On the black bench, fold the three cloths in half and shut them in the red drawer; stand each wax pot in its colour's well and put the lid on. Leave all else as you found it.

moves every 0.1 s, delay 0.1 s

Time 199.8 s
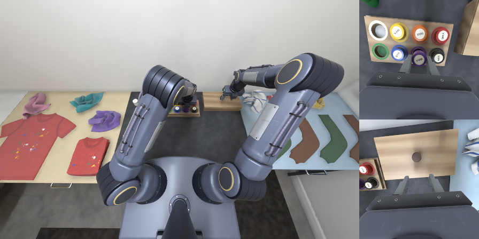C560 R580654384500598521600500499053e577547311 L512666376500598521600500499037e490555311 E500560

hold
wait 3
L499501499
R498500499 L498501499
R497500499
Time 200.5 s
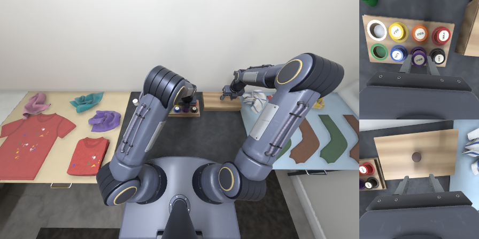C560 R580654384500598521600500499053e577547311 L512667376500598521600500499037e490555311 E500560

hold
hold
hold
L499502499
L498505499
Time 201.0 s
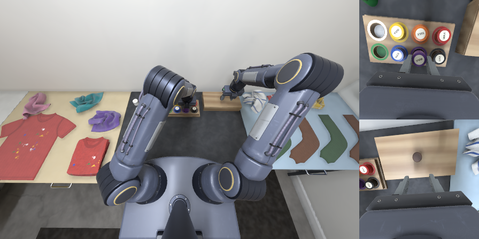C560 R579654384500598521600500499053e577546311 L512667376500598521600500499037e490555311 E500560

L498506500
L499507500
L499507500
L499507499
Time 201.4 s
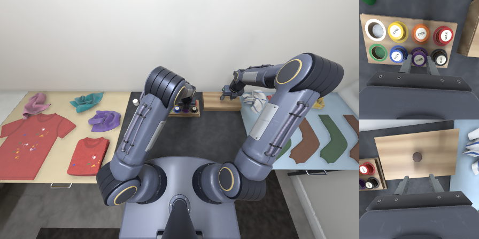C560 R579654384500598521600500499053e577546311 L511670376500598521600500499037e491557312 E500560

L499506499
L499506499
L499506499
L499505499
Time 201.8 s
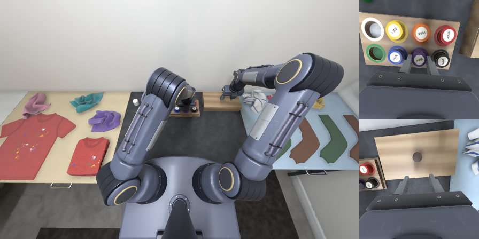C560 R579654384500598521600500499053e577546311 L511673376500598521600500499037e491558313 E500560

hold
hold
L499501499500500500516
hold
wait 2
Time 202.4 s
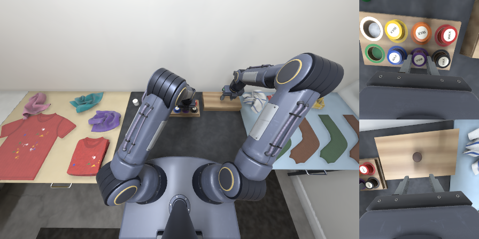C560 R579654384500598521600500499053e577546311 L511673376500598521600500499041e492559314 E500560

hold
hold
L498496500
L497491500
